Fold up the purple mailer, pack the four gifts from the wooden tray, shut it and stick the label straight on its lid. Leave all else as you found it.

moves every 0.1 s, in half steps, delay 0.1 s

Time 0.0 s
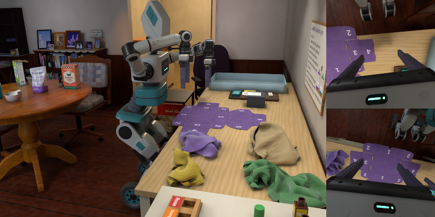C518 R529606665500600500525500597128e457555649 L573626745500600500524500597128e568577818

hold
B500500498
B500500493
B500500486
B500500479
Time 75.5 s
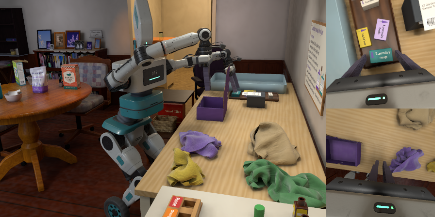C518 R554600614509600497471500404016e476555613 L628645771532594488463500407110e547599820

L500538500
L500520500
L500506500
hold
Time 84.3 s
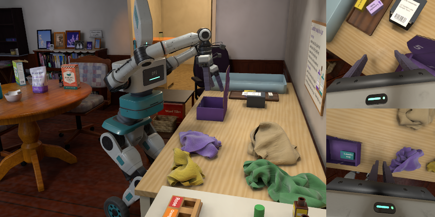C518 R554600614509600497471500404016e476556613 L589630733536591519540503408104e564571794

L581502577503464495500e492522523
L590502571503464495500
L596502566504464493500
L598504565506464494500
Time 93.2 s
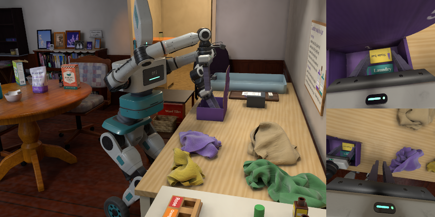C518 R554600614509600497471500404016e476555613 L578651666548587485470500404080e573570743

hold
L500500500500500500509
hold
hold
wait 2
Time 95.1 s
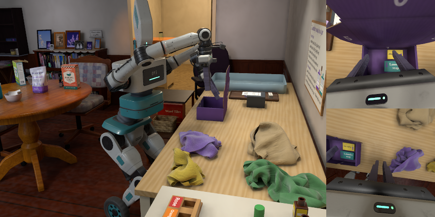C518 R554600614509600497471500404016e476555613 L580630688548588492487498401089e570562764

L510502619501470506500
L516502614501472506500
L526502606501472506500
L539502598501470503500
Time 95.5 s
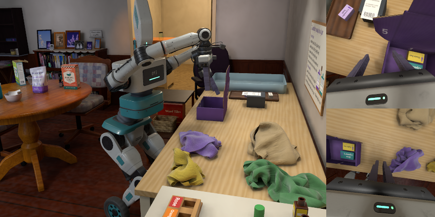C518 R554600614509600497471500404016e476555613 L582630713545589501508497400089e567569786

L550502591501470503500e475536563
L562502580501472506500
L573500570499472504500
L584502561501470503500
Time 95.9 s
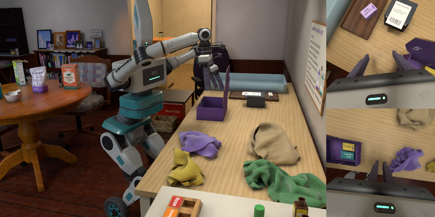C518 R554600614509600497471500404016e476555613 L593630733541591509529497405089e562578801

L596502551501472503500
L603502544501472503500
L609502539501472503500e516486472
L613502536499472502500e521480461
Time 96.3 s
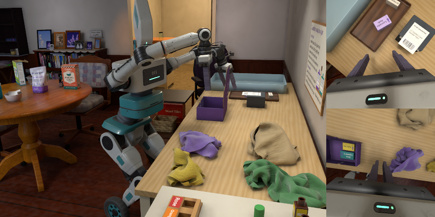C518 R554600614509600497471500404016e476555613 L613631745534592517550498413089e562581802

L614500535499472502500e525480452
L614500535499472502500e529480438
L609500531500474500500
L589500525500480500500
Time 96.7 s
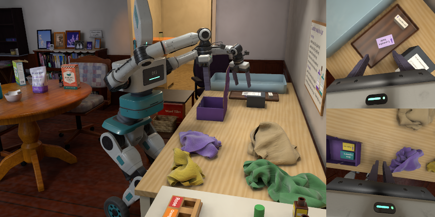C518 R554600614509600497471500404016e476555613 L637631753526594523567500426089e568576791

L563500518500486500500
L535500509501492498500
L513500499
hold
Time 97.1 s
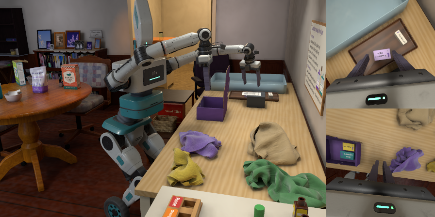C518 R554600614509600497471500404016e476555613 L651632758521594526576501435089e572576779

hold
L501512498499500497512
L501526498
L500544500
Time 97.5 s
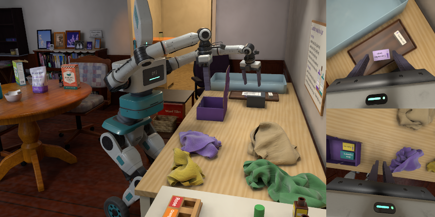C518 R554600614509600497471500404016e476555613 L651632757523594526576500435089e572576780

L500556500
L500558500
L500554500
L500548500
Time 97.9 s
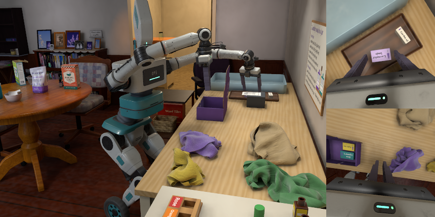C518 R554600614509600497471500404016e476555613 L651643757523594526576500435101e573580781

L500538500
L500522500
hold
hold
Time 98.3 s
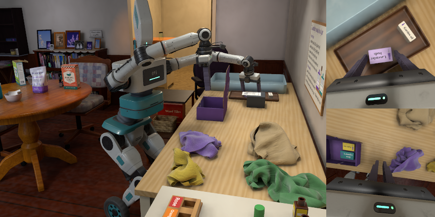C518 R554600614509600497471500404016e476555613 L651652757523594526576500435101e573583782

hold
L500498500500500500497
hold
L500500500
hold
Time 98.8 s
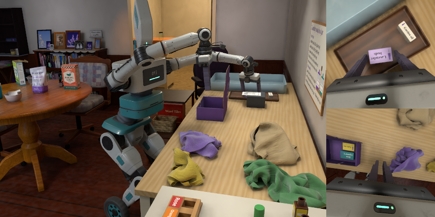C518 R554600614509600497471500404016e476555613 L651651757523594526576499435098e573583782

L500500500500500500497
hold
L500500500500500500497
hold
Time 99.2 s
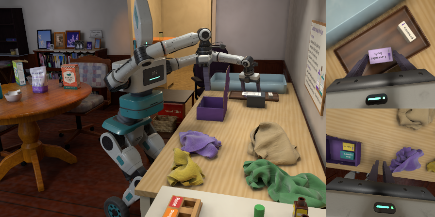C518 R554600614509600497471500404016e476555613 L651651757523594526576499435092e573583782

L500500500500500500497
hold
L500500500500500500497
hold
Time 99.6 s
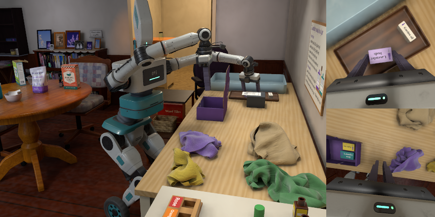C518 R554600614509600497471500404016e476555613 L651651757523594526576499435086e573583782

L500500500500500500497
hold
L500500500500500500497
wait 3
L500484500
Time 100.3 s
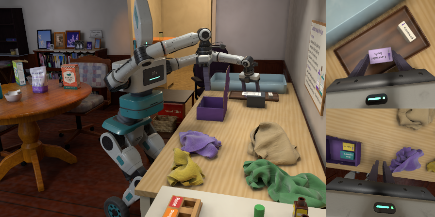C518 R554600614509600497471500404016e476555613 L651651757523594526576499435083e573583782

L500462500
L498438499
L498424499
L487426498500504500500
